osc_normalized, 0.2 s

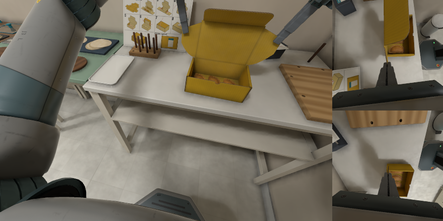R 716 -268 205, 6 29 -96, -98 20 0, 2. L 739 76 204, 2 -29 -96, -100 -6 0, 2. Base. Camera 132 16 409, 62 15 -77, 23 -97 0

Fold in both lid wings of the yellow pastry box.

[-0.113, 0.035, -0.007, 0.000, -0.075, -0.328, 1.00, -0.120, -0.015, -0.005, -0.010, -0.071, 0.329, 1.00, 0.000, 0.000, 0.000]
